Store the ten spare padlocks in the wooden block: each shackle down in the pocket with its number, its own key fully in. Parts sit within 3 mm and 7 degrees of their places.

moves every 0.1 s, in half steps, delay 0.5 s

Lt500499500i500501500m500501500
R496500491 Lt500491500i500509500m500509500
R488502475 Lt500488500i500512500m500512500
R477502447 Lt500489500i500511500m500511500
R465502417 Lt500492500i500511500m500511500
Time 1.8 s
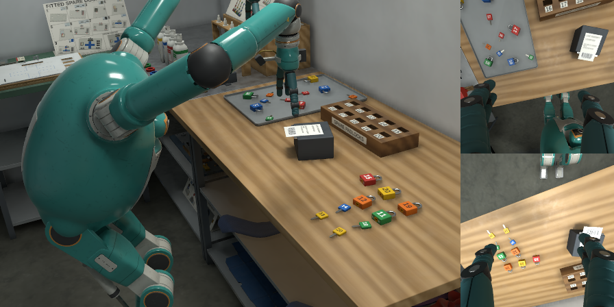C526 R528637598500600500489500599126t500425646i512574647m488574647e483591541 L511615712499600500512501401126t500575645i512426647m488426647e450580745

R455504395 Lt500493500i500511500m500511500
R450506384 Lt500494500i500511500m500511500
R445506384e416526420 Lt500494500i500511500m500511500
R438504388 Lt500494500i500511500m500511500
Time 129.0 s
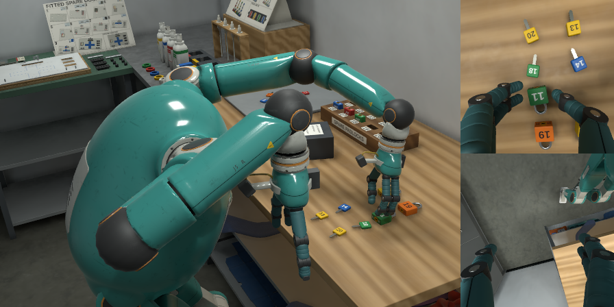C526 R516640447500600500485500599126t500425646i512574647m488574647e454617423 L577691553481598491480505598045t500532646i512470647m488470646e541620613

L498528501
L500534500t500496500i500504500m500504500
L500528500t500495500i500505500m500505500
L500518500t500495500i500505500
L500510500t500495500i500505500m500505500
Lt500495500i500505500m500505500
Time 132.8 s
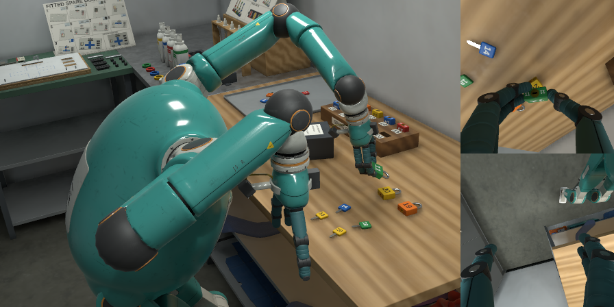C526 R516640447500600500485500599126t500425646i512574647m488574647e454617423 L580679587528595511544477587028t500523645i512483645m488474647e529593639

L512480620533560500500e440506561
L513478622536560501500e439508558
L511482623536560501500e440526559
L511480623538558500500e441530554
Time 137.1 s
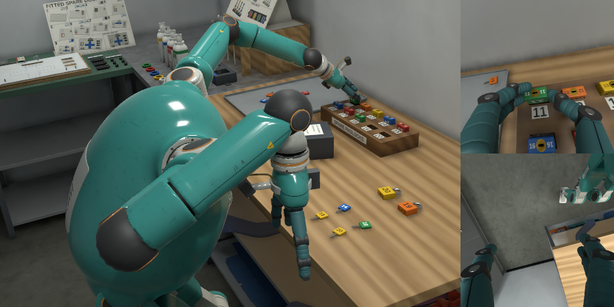C526 R516640447500600500485500599126t500425646i512574647m488574647e454617423 L594681717566567533527520406028t500523645i512483645m488474647e488611689

L498510501
L498508501
L500508500
L499510498
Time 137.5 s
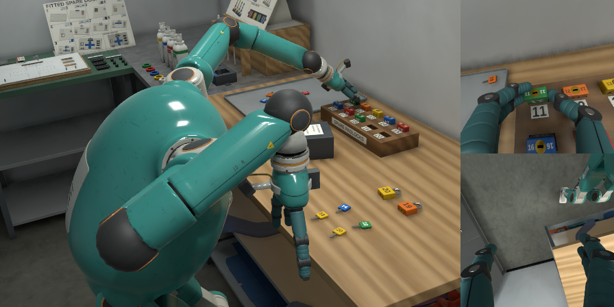C526 R516640447500600500485500599126t500425646i512574647m488574647e454617423 L593683717567567533527520406028t500523645i512483645m488474647e488612689

L500508500
hold
L498506501
hold
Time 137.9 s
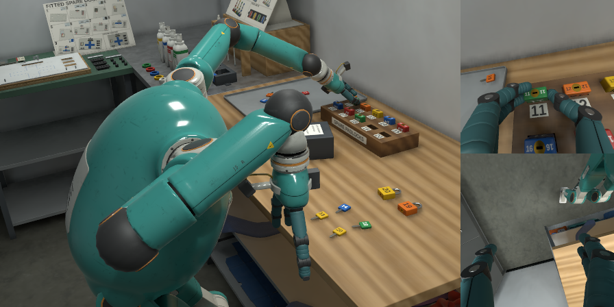C526 R516640447500600500485500599126t500425646i512574647m488574647e454617423 L593685717567566533527520406028t500523645i512483645m488474647e488613689

hold
L500500500500500500500
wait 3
Lt500497499m500507498
Lt500499500m500501500
Lt500501500i500499500m500499500
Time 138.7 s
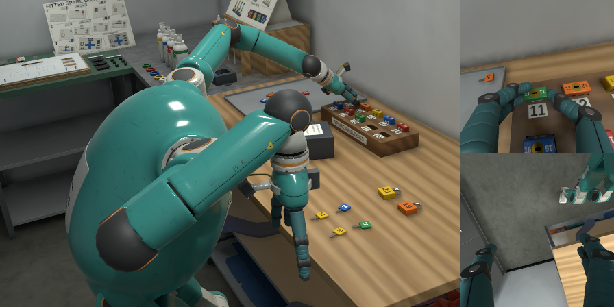C526 R516640447500600500485500599126t500425646i512574647m488574647e454617423 L593686717567566533528519406027t500523645i512483645m488474647e489613689

Lt500503500i500497500m500498500
Lt500504500i500495500m500497500
Lt500505500i500495500m500496499
Lt500505500m500497500
Lt500505500m500501500
Lm500501500
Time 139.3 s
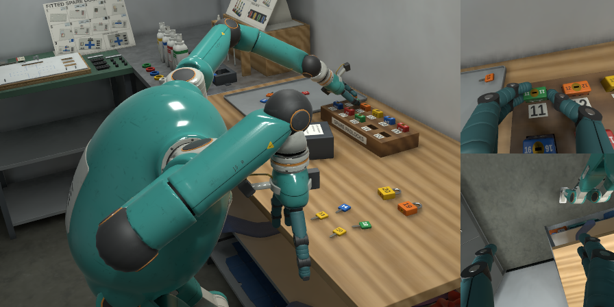C526 R516640447500600500485500599126t500425646i512574647m488574647e454617423 L593686717567566533528519406029t500524645i512483645m488472647e489613689

L497500499
L495494498499500503500t500503501
L495478498
L495460494498498501500t500502501i500494501m500499500
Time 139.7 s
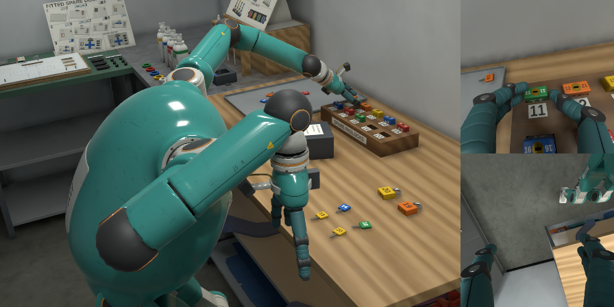C526 R516640447500600500485500599126t500425646i512574647m488574647e454617423 L593686717567566533527519406038t500528645i512478645m488469647e489613689

L496450482493494499500t500501500i500493501
L497454461482484500500i500493501
L499470432467468500500i500496501
L499488403454456502500
L498502384446446503500e540482481
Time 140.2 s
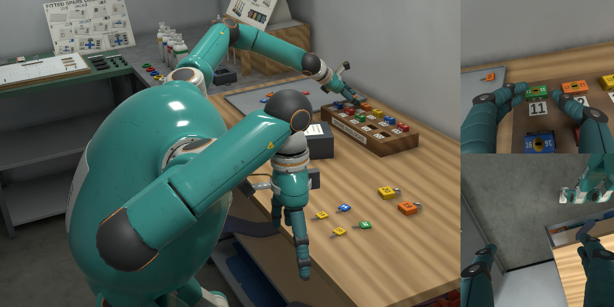C526 R516640447500600500485500599126t500425646i512574647m488574647e454617423 L593684717566567533527519406040t500531645i512478645m488470647e487612689

L499510377445438506500e550480474
L498512375448434507500e557486471
L498512373452432507500e560490467
L497512376455430508500e565490460
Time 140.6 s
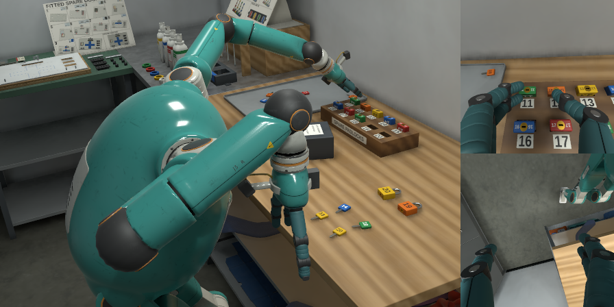C526 R516640447500600500485500599126t500425646i512574647m488574647e454617423 L591675708562571532540506409045t500532645i512471646m488469647e485609689

L497514376458428509500e565486454
L498512373461426512500
L498512375465424514500
L498514375467422515500
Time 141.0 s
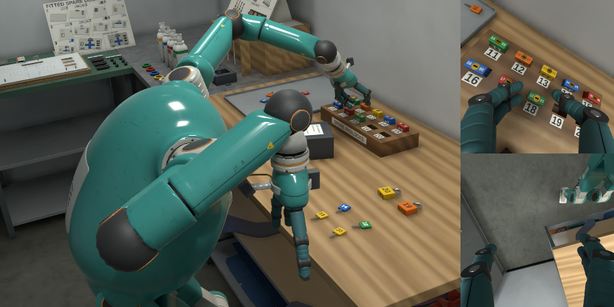C526 R516640447500600500485500599126t500425646i512574647m488574647e454617423 L590677677545586525580474446045t500532645i512470647m488469647e498605682

L498512375472422515500
L498512373477420517500e566502420
L498514375483420519500e563504413
L498512375485420520500
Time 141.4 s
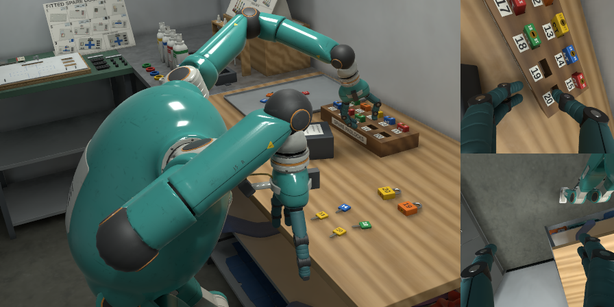C526 R516640447500600500485500599126t500425646i512574647m488574647e454617423 L589679653529594518596471497046t500532645i512470647m488469647e509603674

L497514376489420523500
L497516377493422523500
L498518388497428521500
L498524412500444518500
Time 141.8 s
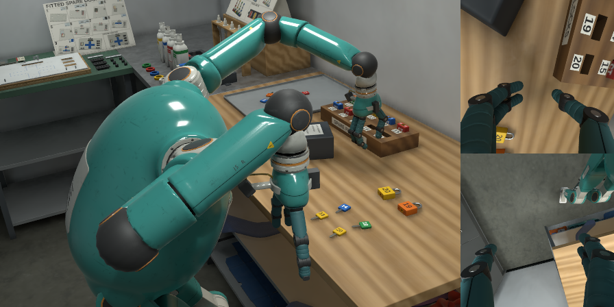C526 R516640447500600500485500599126t500425646i512574647m488574647e455617423 L588682625509599509582487556046t500532645i512470647m488469647e524604659

L499528441500462513500
L499524470499480507500
L499518489499492503500
hold
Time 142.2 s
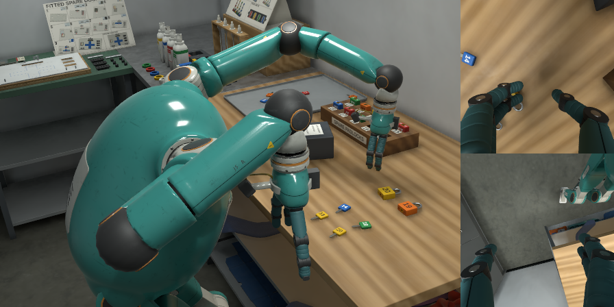C526 R516640447500600500485500599126t500425646i512574647m488574647e454617423 L587686594487599500529504596046t500532645i512470647m488469647e537610633

hold
hold
hold
hold
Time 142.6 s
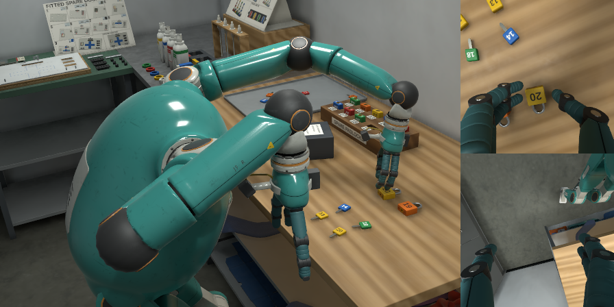C526 R516640447500600500485500599126t500425646i512574647m488574647e454617423 L586690583479598496504505600046t500532645i512470647m488469647e540615626

L502506499
L501514497
L499524498502502499500
L499530498t500496500i500504500m500505500
L499526498t500495500i500505500m500506500
L500516500499500498500t500495500i500505500m500506500
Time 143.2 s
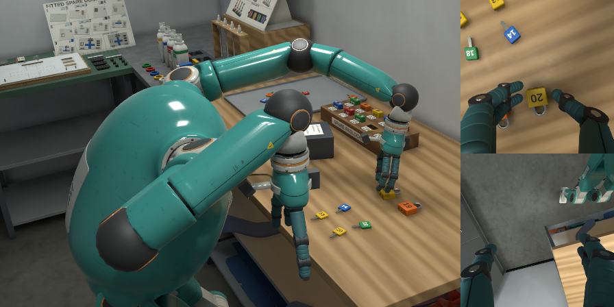C526 R516640447500600500485500599126t500425646i512574647m488574647e454617423 L586691582479598496503505600046t500532645i512470647m488469647e540615626

Lt500495500i500505500m500506500
Lt500495500i500505500
L500502500t500499500i500501500m500502499
Lt500497499i500501499m500504498
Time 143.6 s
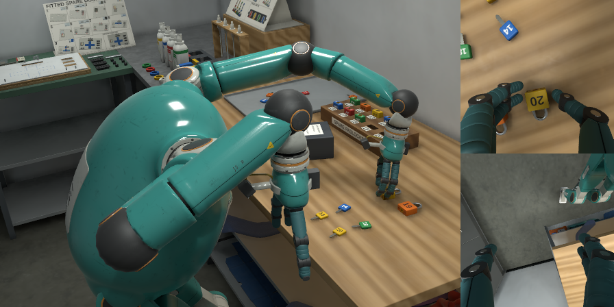C526 R516640447500600500485500599126t500425646i512574647m488574647e454617423 L586696582479598497504504600044t500531645i512470647m488470647e540618625

hold
Lt500496499i500502500m500506499
L500500500
L500492500
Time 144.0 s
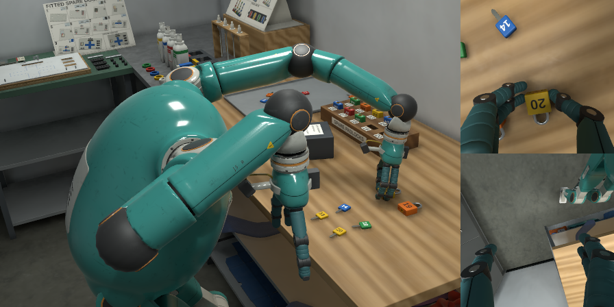C526 R516640447500600500485500599126t500425646i512574647m488574647e454617423 L587698582480598496504505600033t500526646i512477647m488475647e540619625

L500484500501500497500
L500470500502500490500
L498456501504502480500
L496450500505502464500
L491452500507502455500e466410531
L491464500508502461500
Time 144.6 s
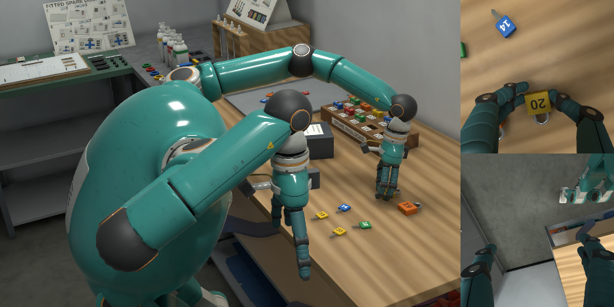C526 R516640447500600500485500599126t500425646i512574647m488574647e454617423 L586698582480598496504505600031t500526645i512479646m488475647e540619625

L494478501504502471500
L498490501502502486500
hold
hold
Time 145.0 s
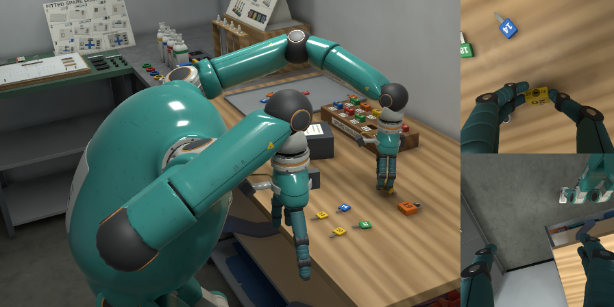C526 R516640447500600500485500599126t500425646i512574647m488574647e454617423 L587690582496600499506501600031t500526645i512479646m488475647e537608630

hold
L502498508504510498500t500495499i500501500
L505494520509524496500t500492498i500503499m500508498
L509488538514546493500
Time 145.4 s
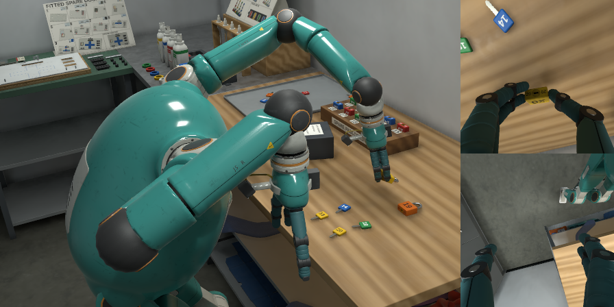C526 R516640447500600500485500599126t500425646i512574647m488574647e454617423 L586684582519598503507495600031t500526645i512479646m488475647e532596633

L512484554522564490500t500492498i500503499m500509498
L515482566528574489500m500510497
L517480569532580489500e477484540
L518482571538582491500e476486538
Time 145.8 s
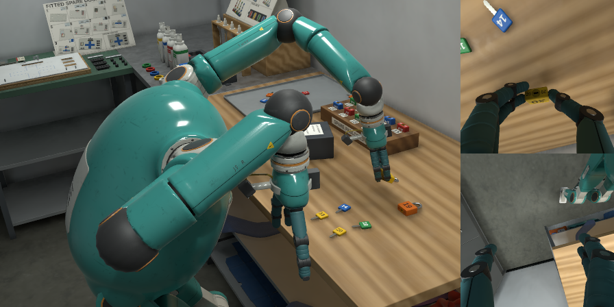C526 R516640447500600500485500599126t500425646i512574647m488574647e454617423 L586684583519598504510494599031t500525645i512479646m488475647e532596633

L516482572540582492500e473484537
L516482572543580493500
L517478569546578494500
L517482569549576497500
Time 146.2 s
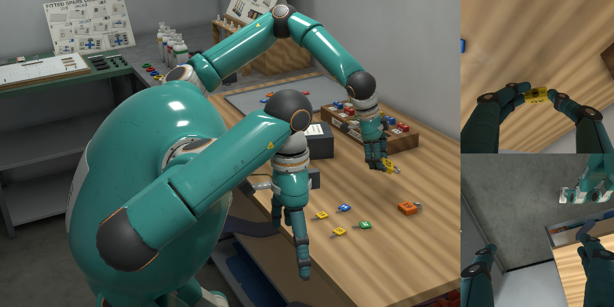C526 R516640447500600500485500599126t500425646i512574647m488574647e454617423 L590680596530595509556475579028t500524645i512482645m488475647e527593643

L518482571552576498500
L517482569553574499500e473506541
L516482572555570500500e472516549
L516482572559568503500e474516543
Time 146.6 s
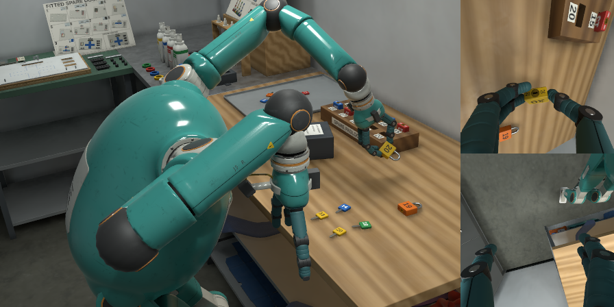C526 R516640447500600500485500599126t500425646i512574647m488574647e454617423 L593677610541590515585456529028t500524645i512483645m488475647e523591649

L518480571561568502500e474514539
L517484569562564504500e473514537
L515490566560558505500e476516533
L514500553551548505500e482520528
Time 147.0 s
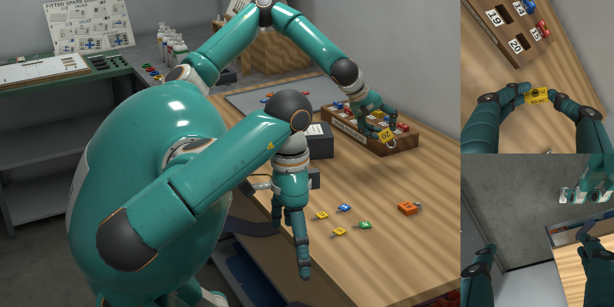C526 R516641447500600500485500599126t500425646i512574647m488574647e454617423 L598672627554581521579459454028t500524645i512483645m488475647e516592660

L510508540538534502500
L506514522522518501500
L502514508509508500500
L500510500
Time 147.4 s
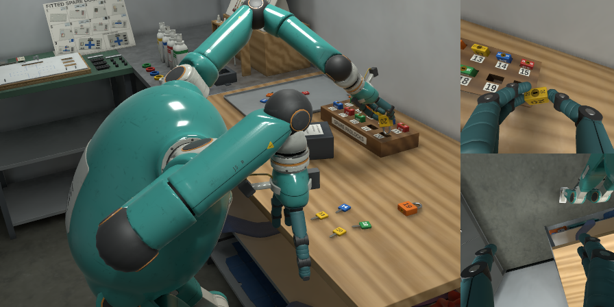C526 R516640447500600500485500599126t500425646i512574647m488574647e454617423 L602668641563573526549488414028t500524645i512483645m488475647e511594667

hold
hold
hold
hold
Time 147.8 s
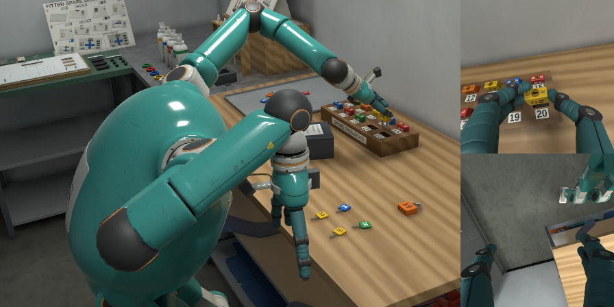C526 R516640447500600500485500599126t500425646i512574647m488574647e454617423 L604670651569566529525517405028t500524645i512483645m488475647e509598671

L499504498504498498500
L501510497506496495500
L500518496507496492500
L500526496507496492500
L501530497
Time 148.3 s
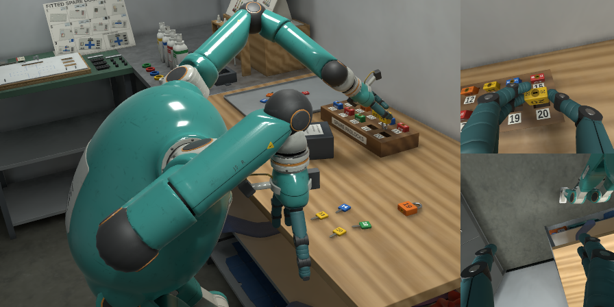C526 R516640447500600500485500599126t500425646i512574647m488574647e454617423 L604671651569566529524518404028t500524645i512483645m488475647e509598671

L500530500
L500522500
L500514500
L500506500
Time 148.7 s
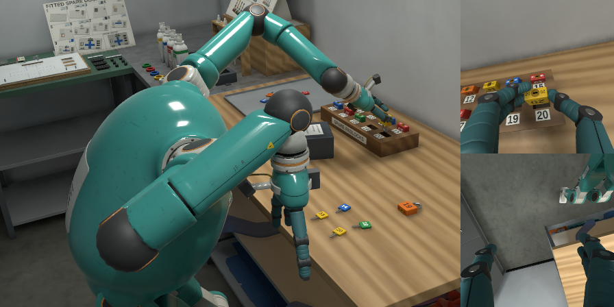C526 R516640447500600500485500599126t500425646i512574647m488574647e454617423 L604675650572561535527521406028t500524645i512483645m488475647e513601669

hold
hold
hold
hold
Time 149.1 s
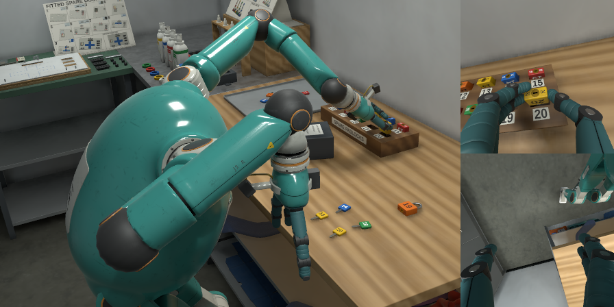C526 R516640447500600500485500599126t500425646i512574647m488574647e454617423 L604679650572560535528522406028t500524645i512483645m488475647e514603669

hold
L500502500502500499500
L500506500
L499510498e505500496
L500510500e506496493
L500508500e505500496
L500510500e504504498
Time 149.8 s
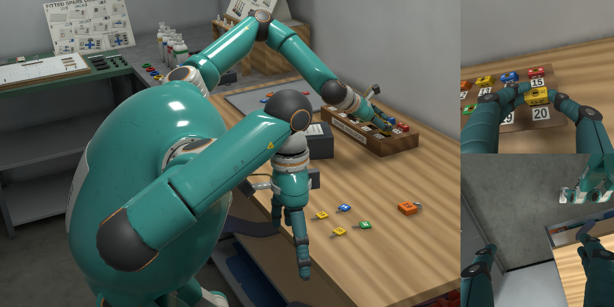C526 R516640447500600500485500599126t500425646i512574647m488574647e454617423 L604680650572560535528522406028t500524645i512483645m488475647e515604669

L500512500e503508501
L500510500
L500508500
L499508498
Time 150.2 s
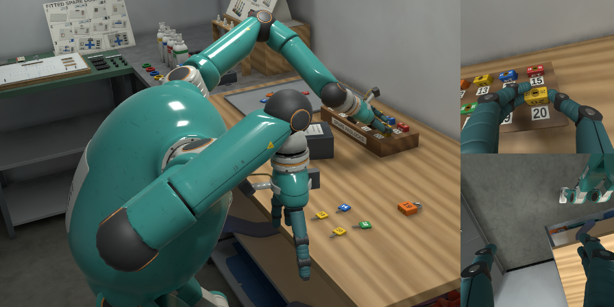C526 R516640447500600500485500599126t500425646i512574647m488574647e454617423 L605682650572560536528522407028t500524645i512483645m488475647e516604668

L499510498
L498508501
hold
hold
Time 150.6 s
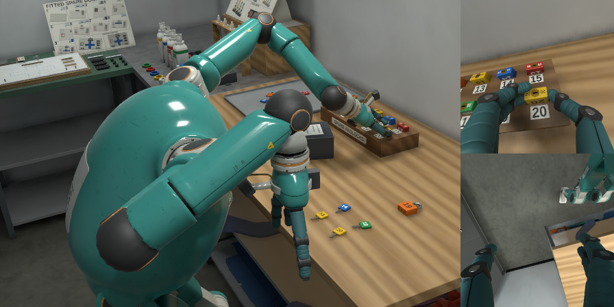C526 R516640447500600500485500599126t500425646i512574647m488574647e454617423 L605684650572560536528522407028t500524645i512483645m488475647e517606668

L500500500500500500500
hold
hold
hold
Lt500496499m500507499
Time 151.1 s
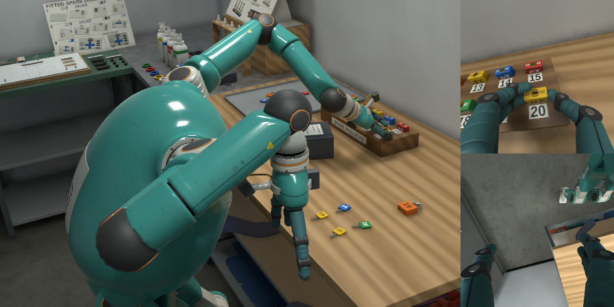C526 R516640447500600500485500599126t500425646i512574647m488574647e454617423 L605685650572559535528522406028t500523645i512483645m488474647e517607668

Lt500499500m500501500
Lt500501500i500499500m500499500
Lt500503500i500497500m500498500
Lt500504500i500495500m500497499
Lt500505500i500495500m500497499
Lt500505500
Lt500505500m500499500
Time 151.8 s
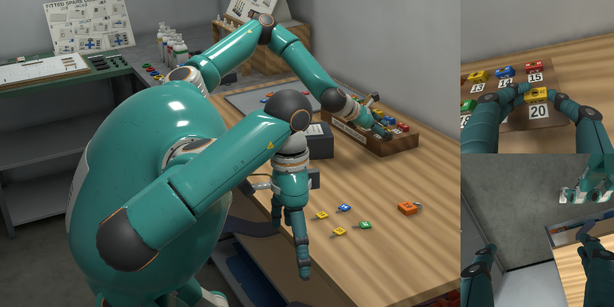C526 R516640447500600500485500599126t500425646i512574647m488574647e454617423 L604685650572559535528522406029t500524645i512483645m488473648e517607668

hold
L497500499501500502500m500501500
L495496498t500503501
L493484494498498501500t500503501
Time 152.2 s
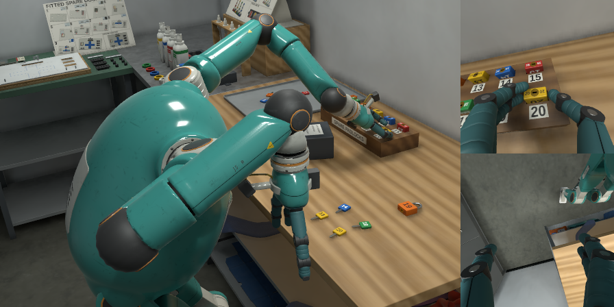C526 R516640447500600500485500599126t500425646i512574647m488574647e454617423 L605685650572559535528522406036t500527645i512478645m488470647e517607668

L493474486489492501500i500494501m500499500
L494472468475480499500
L495480447459466497500i500494501
L495494429445454495500e525500473
L495502418438444496500
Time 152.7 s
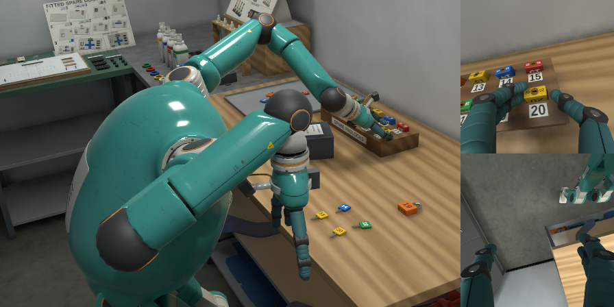C526 R516640447500600500485500599126t500425646i512574647m488574647e454617423 L604685650572560535528522407040t500530645i512477645m488470647e517606668

L496504416437438497500
L495508414437434499500i500499500
L493508415441430501500e534514460
L495506414444428502500e537514452
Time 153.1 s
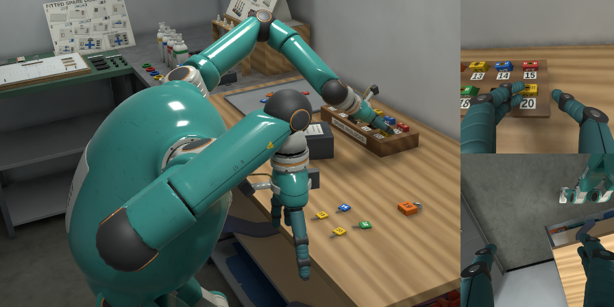C526 R516640447500600500485500599126t500425646i512574647m488574647e454617423 L602680643568565534542504409044t500532646i512472646m488469647e517604667

L494506412448426502500e534514451
L495508414452424505500e533518449
L495508414454422506500e532520445
L495508414458420509500e530520442
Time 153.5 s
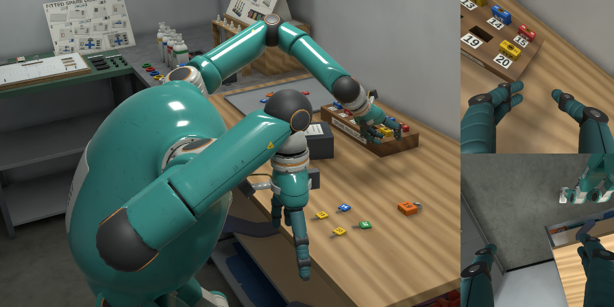C526 R516640447500600500485500599126t500425646i512574647m488574647e455617423 L600682622553580527580463452045t500532646i512470646m488469647e526607657

L495506414461418512500
L495508414466416512500
L496506416470416512500
L494510417474416515500
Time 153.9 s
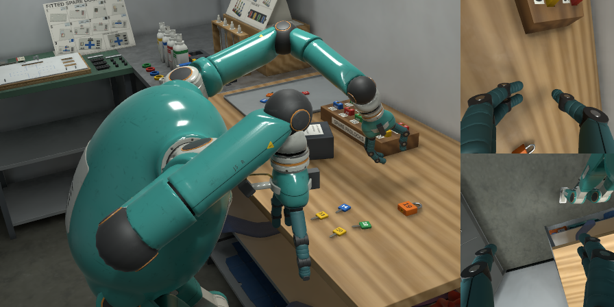C526 R516640447500600500485500599126t500425646i512574647m488574647e454617423 L599683605539590521590458510045t500532646i512470646m488469647e532610649

L495510418477416517500
L495514425482422517500
L496520440489438514500
L496524460494458510500
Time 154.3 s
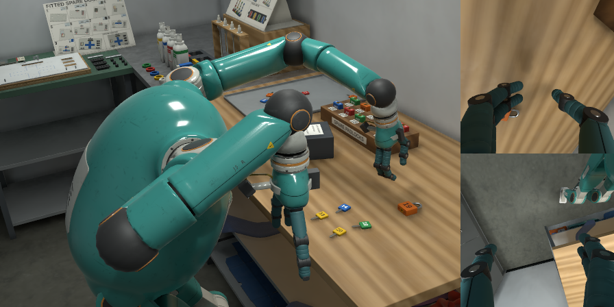C526 R516640447500600500485500599126t500425646i512574647m488574647e454617423 L597685583520597511561479577045t500532646i512470646m488469647e539616631

L499522478495478504500
L501516493
L502508499
L500502500500500500500
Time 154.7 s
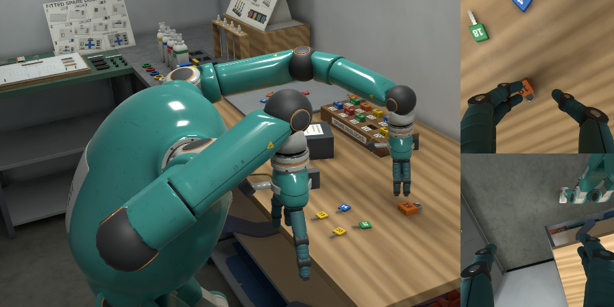C526 R516640447500600500485500599126t500425646i512574647m488574647e454617423 L595687568504600503512496599045t500532646i512470646m488469647e541621618

hold
hold
hold
L500506500500498500500
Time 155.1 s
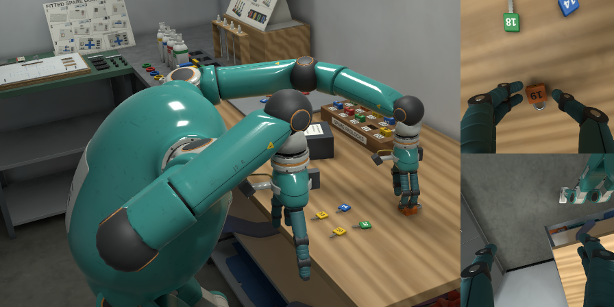C526 R516640447500600500485500599126t500425646i512574647m488574647e454617423 L595692562499600500492500600045t500532646i512470646m488469647e542625612

L499514498499496498500
L499522498
L500526500500498500500t500496500i500504500m500505500
L500524500t500495500i500505500
L499516498t500495500m500506500
L499508498t500495500i500505500m500506500
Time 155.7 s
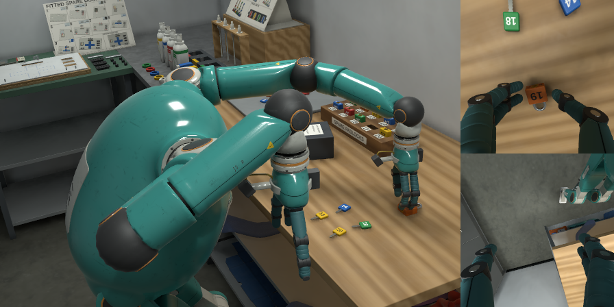C526 R516640447500600500485500599126t500425646i512574647m488574647e454617423 L595693562499600500491500600045t500532646i512470646m488469647e542625612

Lt500495500i500505500m500506500
Lt500499500i500501500m500501500
Lt500497499i500501500m500503499
hold
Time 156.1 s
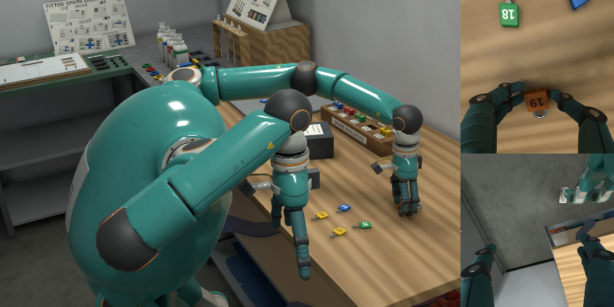C526 R516640447500600500485500599126t500425646i512574647m488574647e454617423 L595698561500600500490500599038t500528646i512473646m488473647e542628612

Lt500495499i500502500m500505499
hold
L500490500
L500476500501500497500
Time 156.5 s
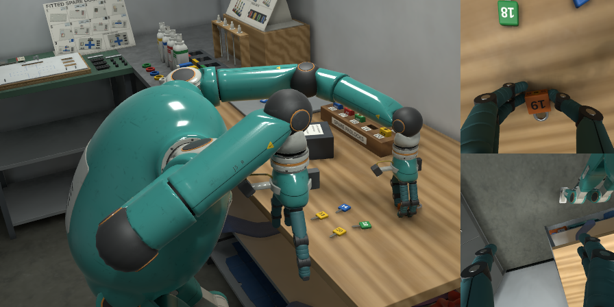C526 R516640447500600500485500599126t500425646i512574647m488574647e454617423 L595699561500600500490500599032t500525646i512477646m488475647e542628612

L498454501503500488500
L498438501506502480500
L496444502508502479500
L496460500508502479500
L497478499505500487500
L500492500
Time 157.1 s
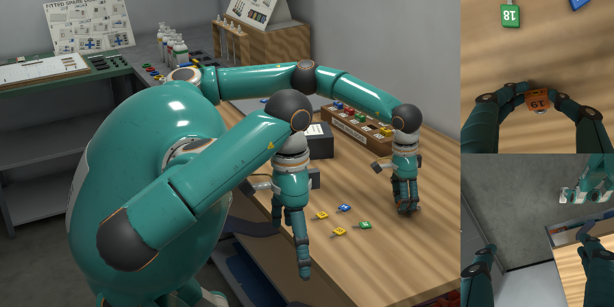C526 R516640447500600500485500599126t500425646i512574647m488574647e454617423 L595695561502600501490500599031t500525646i512479646m488474647e542627612

hold
hold
hold
L500496513504512498500t500494498i500502499m500509498
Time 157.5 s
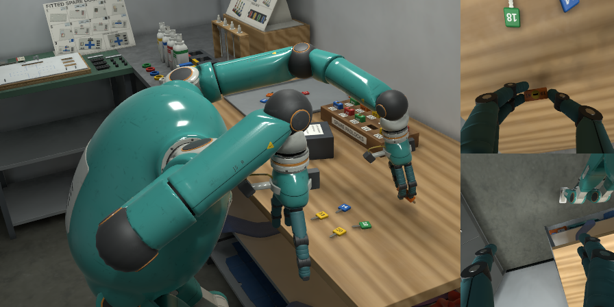C526 R516640447500600500485500599126t500425646i512574647m488574647e454617423 L594684561518598506491496599031t500525646i512479646m488474647e541617617

L501492530508526498500t500493498i500503499
L502486556512546497500t500492498i500504499m500510497
L504482578518564496500e485472567
L502478594524576495500
